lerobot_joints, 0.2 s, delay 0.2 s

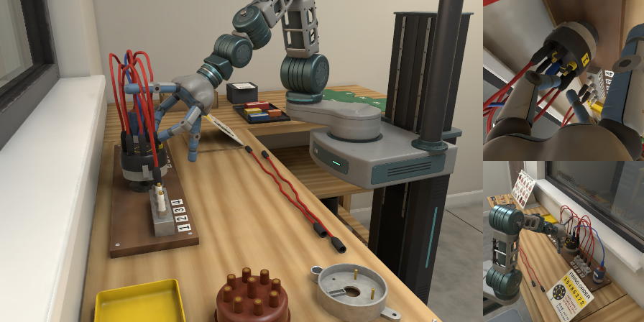R joints 56 -87 8 124 12 -3 -87, 627 63 1016, 76 21 -61, -34 94 -10, 22, tips 0 -20 158, 124 0 138, 0 20 157, -124 0 138. Torso joints 573. Base. Camera 755 963 1283, -32 -88 -36, -94 34 -2
{"j1.pos": 55.7, "j2.pos": -86.5, "j3.pos": 8.2, "j4.pos": 123.6, "j5.pos": 12.2, "j6.pos": -3.0, "j7.pos": -87.1, "grip.pos": 13, "thumb_x.pos": 0.0, "thumb_y.pos": -20.1, "thumb_z.pos": 157.6, "index_x.pos": 123.9, "index_y.pos": 0.0, "index_z.pos": 138.3, "middle_x.pos": 0.0, "middle_y.pos": 20.4, "middle_z.pos": 157.1, "ring_x.pos": -123.9, "ring_y.pos": 0.0, "ring_z.pos": 138.1, "t1.pos": 573.4, "forward.pos": 0.0, "left.pos": 0.0, "turn_left.pos": 0.0}

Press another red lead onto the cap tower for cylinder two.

{"j1.pos": 61.0, "j2.pos": -98.0, "j3.pos": -6.1, "j4.pos": 139.1, "j5.pos": 16.9, "j6.pos": -3.0, "j7.pos": -82.7, "grip.pos": 13, "thumb_x.pos": 0.0, "thumb_y.pos": -20.1, "thumb_z.pos": 157.6, "index_x.pos": 124.1, "index_y.pos": 0.0, "index_z.pos": 137.9, "middle_x.pos": 0.0, "middle_y.pos": 21.1, "middle_z.pos": 157.4, "ring_x.pos": -124.4, "ring_y.pos": 0.0, "ring_z.pos": 137.4, "t1.pos": 573.4, "forward.pos": 0.1, "left.pos": 0.0, "turn_left.pos": 0.0}
